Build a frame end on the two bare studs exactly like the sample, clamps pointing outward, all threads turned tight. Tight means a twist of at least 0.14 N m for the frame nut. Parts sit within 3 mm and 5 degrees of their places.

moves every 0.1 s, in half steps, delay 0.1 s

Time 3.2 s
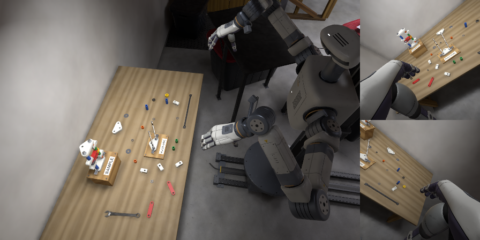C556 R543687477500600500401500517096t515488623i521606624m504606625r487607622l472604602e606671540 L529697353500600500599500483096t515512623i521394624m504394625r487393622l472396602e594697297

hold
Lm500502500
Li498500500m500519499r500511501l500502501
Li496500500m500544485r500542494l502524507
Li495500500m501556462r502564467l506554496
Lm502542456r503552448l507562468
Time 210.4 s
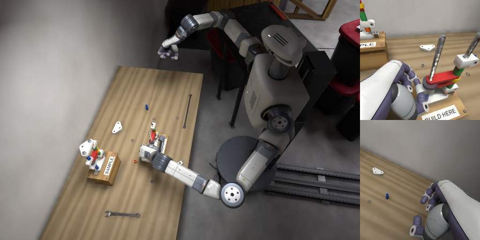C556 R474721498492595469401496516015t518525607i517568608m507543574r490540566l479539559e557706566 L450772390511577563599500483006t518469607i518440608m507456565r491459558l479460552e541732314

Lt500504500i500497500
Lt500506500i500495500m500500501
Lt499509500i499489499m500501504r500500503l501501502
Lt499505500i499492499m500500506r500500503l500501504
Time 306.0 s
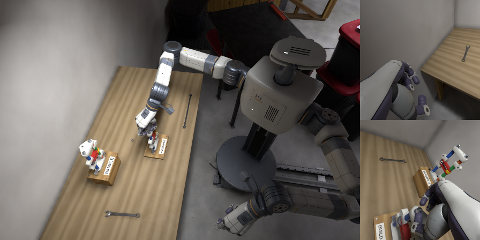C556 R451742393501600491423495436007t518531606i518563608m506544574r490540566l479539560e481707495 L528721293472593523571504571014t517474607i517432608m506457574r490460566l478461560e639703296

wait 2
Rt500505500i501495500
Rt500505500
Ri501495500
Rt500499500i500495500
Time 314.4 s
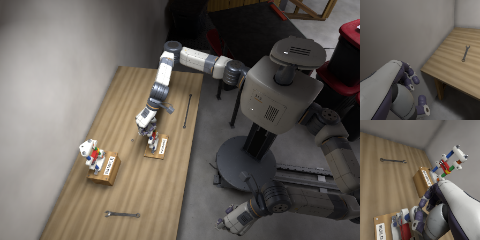C556 R451741393501600491423495436004t519533606i518560608m506544574r490541567l479541560e481707496 L528721292472593523571504571014t517474607i517432608m506457574r490460566l478461560e639703296

Rt492500500i507500500
Rt489502500i509497500
Rt491502500i508496500
Rt496503500i503495499
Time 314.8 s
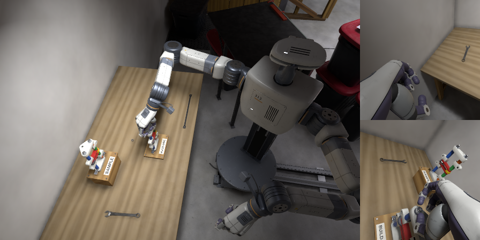C556 R451741393501600491423494436004t510533606i526561608m506544574r490541567l479541560e481707496 L528721292472593523571504571014t517474607i517432608m506457574r490460566l478461560e639703296

Rt501505500i499494499
Rt504506499i496493498
Rt504505499
Rt504503499i497497499
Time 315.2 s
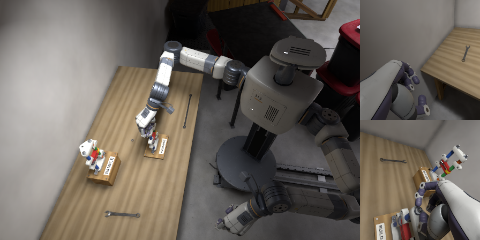C556 R451741393501600490423494436000t508537606i527555608m506544574r490541567l479541560e481707496 L528721293472593523571504571014t517474607i517432608m506457574r490460566l478461560e639703296

Rt505503499i497498499
Rt505502498i496498498
Rt506502498i496498498
Rt506503498i496497498
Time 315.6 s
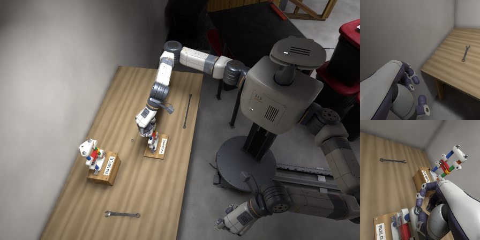C556 R451741393501600490423494436000t511536607i524557608m506544574r490541567l479541560e481707496 L528721292472593523571504571014t517474607i517432608m506457574r490460566l478461560e639703296

Rt506503498i497497498
Rt505503498i497497498
Rt504504498
Rt502499500i498500500
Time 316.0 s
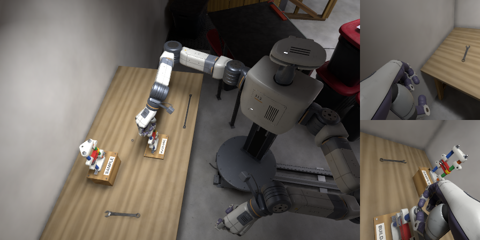C556 R451741393501600490423494436001t516535606i520558608m506544574r490541567l479541560e481707496 L528721292472593523571504571014t517474607i517432608m506457574r490460566l478461560e639703296

R500502500t502498500i499503500
Rt502497500i500505500
Rt499498500i501504500
Rt494499500i505502500
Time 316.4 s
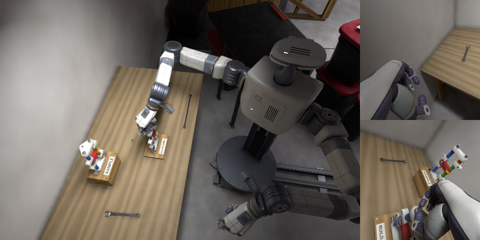C556 R451742393501600491423495436004t519533606i518561608m506544574r490541567l479541560e481707496 L528721292472593523571504571014t517474607i517432608m506457574r490460566l478461560e639703296

Rt490501500i509498500
Rt489502500i509496500
Rt494503500i506495500
Rt499504499i500495499
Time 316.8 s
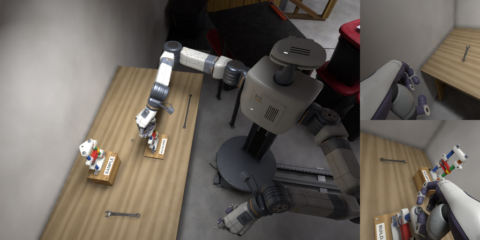C556 R451742393501600491423494436005t509533606i527561608m506544574r490541567l479541560e481707496 L528721292472593523571504571014t517474607i517432608m506457574r490460566l478461560e639703296

Rt504506499i497494498
Rt505506499i496494498
Rt504504500i497496499
Rt504503499i497497499
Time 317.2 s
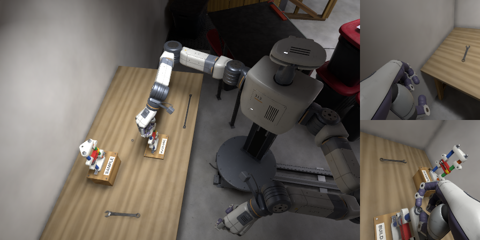C556 R451741393501600490423494436000t509537606i527556608m506544574r490541567l479541560e481707496 L528721293472593523571504571014t517474607i517432608m506457574r490460566l478461560e639703296

Rt505502498i497498498
Rt506502498i496498498
Rt506502498i496498498
Rt506503498i496497498
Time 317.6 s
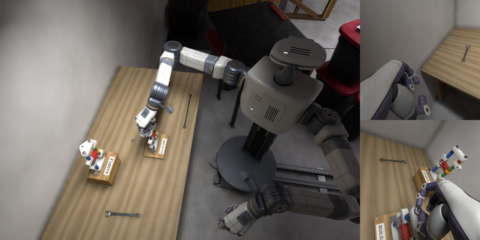C556 R451741393501600490423494436000t511535606i524557608m506544574r490541567l479541560e481707496 L528721292472593523571504571014t517474607i517432608m506457574r490460566l478461560e639703296

Rt505503498i496497498
Rt505503498
hold
Rt502499500i499502500
